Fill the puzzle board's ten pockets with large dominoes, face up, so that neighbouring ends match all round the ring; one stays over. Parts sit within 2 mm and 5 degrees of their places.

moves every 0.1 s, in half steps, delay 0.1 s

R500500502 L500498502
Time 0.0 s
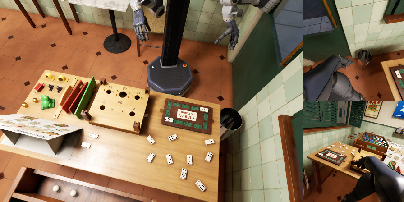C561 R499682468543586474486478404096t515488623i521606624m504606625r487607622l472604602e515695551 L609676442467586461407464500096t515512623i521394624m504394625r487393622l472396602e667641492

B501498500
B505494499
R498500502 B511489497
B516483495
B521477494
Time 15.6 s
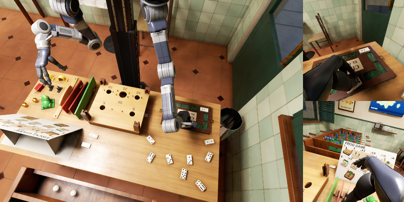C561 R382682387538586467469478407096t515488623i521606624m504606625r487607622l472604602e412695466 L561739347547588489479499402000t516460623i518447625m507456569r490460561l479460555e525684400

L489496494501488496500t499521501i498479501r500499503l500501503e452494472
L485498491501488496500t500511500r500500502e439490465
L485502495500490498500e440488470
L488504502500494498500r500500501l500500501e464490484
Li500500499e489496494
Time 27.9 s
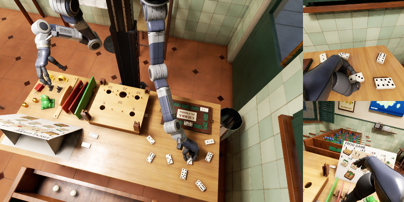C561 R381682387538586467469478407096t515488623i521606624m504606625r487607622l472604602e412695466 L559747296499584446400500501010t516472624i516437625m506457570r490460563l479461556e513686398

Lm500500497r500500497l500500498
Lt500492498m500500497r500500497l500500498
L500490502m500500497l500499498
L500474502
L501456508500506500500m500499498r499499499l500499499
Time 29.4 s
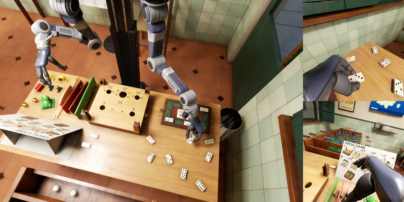C561 R382682387538586467469478407096t515488623i521606624m504606625r487607622l472604602e412695466 L560731323470585457417500556010t515472624i515437625m507455563r490458556l478458551e512697427

L502498559502538498500t500491498i501508498
L503498557500538498500
L503498557500538500500t500492498
L505498558500538500500t501491498
L505498558500538498500t502489497i502511497
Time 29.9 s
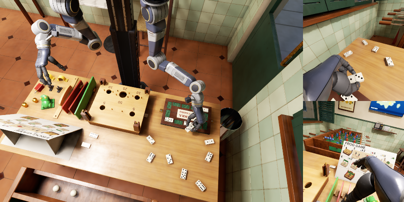C561 R382682387538586467469478407096t515488623i521606624m504606625r487607622l472604602e412695466 L561731340458586470442500581011t515472624i515436626m507455563r490457556l478458551e513697430

L503500557500536498500t501491498i501509498
L503500557502536498500t501492498
L503500557502538498500t501490498i502510497
L503498557500538498500t501489497i502512496
L503500557500536500500t501487497i502514496
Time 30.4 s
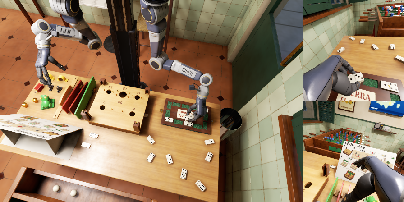C561 R382682387538586467469478407096t515488623i521606624m504606625r487607622l472604602e412695466 L561731356453587486473500596011t515472624i516437625m507455563r490457556l478458551e516696429

L500502559502536500500t501485496i502515496
L501504557502538498500t502483495i503516495
L503506557500538498500t502482495i503517494
L501512555500536498500
L499520553500534500500
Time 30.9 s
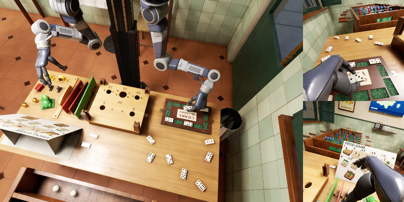C561 R382682387538586467469478407096t515488623i521606624m504606625r487607622l472604602e412695466 L561733372452588504508500600010t515471624i516437626m507455563r490457556l478458551e522695427

L501528541500526500500t501485495i502514495
L500536524500514498500t501490497i501509497
L498530512500506498500t501492498i501508498
hold
Lm500500501
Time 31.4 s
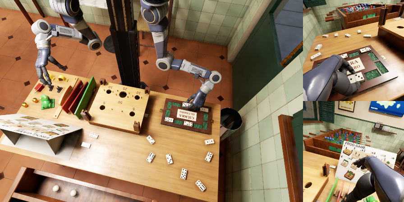C561 R382682387538587467469478407096t515488623i521606624m504606625r487607622l472604602e412695466 L562741378453588510521500598011t516472624i515436626m507455563r490457556l478458551e525695427

hold
L500500502
hold
hold
L498500502
L496504501500500498500
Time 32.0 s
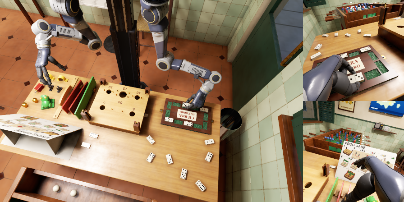C561 R382682387538587467469478407096t515488623i521606624m504606625r487607622l472604602e412695466 L562741378453588510521500598011t516472624i515436626m507455563r490457556l478458551e525695427

L496506501
L498506502
L498504502
L500504502500500502500
L500504502501500506500
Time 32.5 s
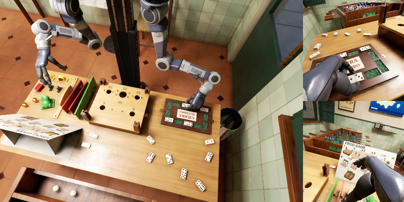C561 R382682387538586467469478407096t515488623i521606624m504606625r487607622l472604602e412695466 L561743378454588510521500598011t516472624i515436626m507455563r490457556l478458551e524695427

L500502502501498506500
L500502502t500490498i501510497
L500502502500500502500t501488497i502512496
Lt501487497i502514496
Lt501485496i502515496m500500499
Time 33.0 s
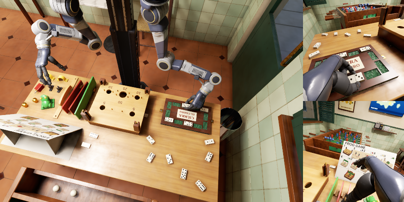C561 R382682387538586467469478407096t515488623i521606624m504606625r487607622l472604602e412695466 L561743378450586510520500598011t516472624i516437625m507455563r490457556l478458551e526694427

Lt500488497i501512497
Lt500496499i501504499m499500500
Lt500501500i500499500m500500501
Lt500502500i500497500
Lt500503500i500496500
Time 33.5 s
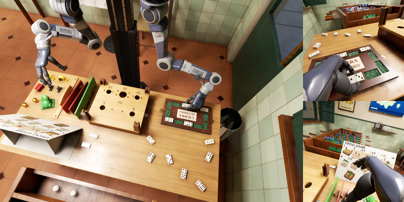C561 R382682387538586467469478407096t515488623i521606624m504606625r487607622l472604602e412695466 L561743378450586510520500598013t516473624i516436626m507455563r490457556l478458551e526694427

Lt500504500i500495500
Lt499510500i500488500m500499503r500500503l501502502
Lt498511500i499488500m500502507r500501504l500501503
Lt498511500i499488500m500502508r500502507l501502506
Lm500501507r500501504
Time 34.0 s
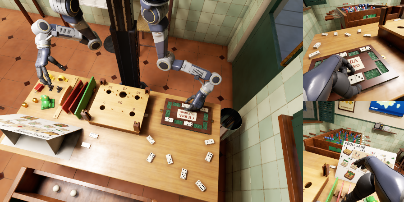C561 R382682387538586467469478407096t515488623i521606624m504606625r487607622l472604602e412695466 L561743378450586510520500598027t516483624i515424625m507457570r490458560l478460554e526694427

Lt498505500r500499504l500500503
L497500504t499499500m500500502r500500502l500500502
L498494502t500495500r500500502l500500502
L498476502i500500499m500500501
L498452502i500503500r500501501
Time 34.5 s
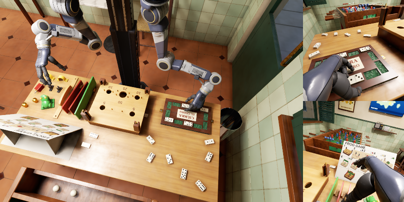C561 R382682387538587467469478407096t515488623i521606624m504606625r487607622l472604602e412695466 L561741378450586510520500598030t515483624i515420625m507457574r490459565l479460559e525694427

L494428499i500504500r500501501
L487410496
L477402494500502500500i500502500r500500501
L465402490e500500502
L452408484502502502500e505502519
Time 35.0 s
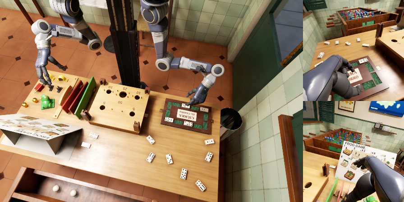C561 R382682387538587467469478407096t515488623i521606624m504606625r487607622l472604602e412695466 L557720376451587510521500598027t515482624i515424625m507456574r490460566l479460559e524695426

L440416480502504502500e510502528
L427428478500504502500e501504518
L417440474499504504500e489504506
L410452469499504504500
L406460466500504502500
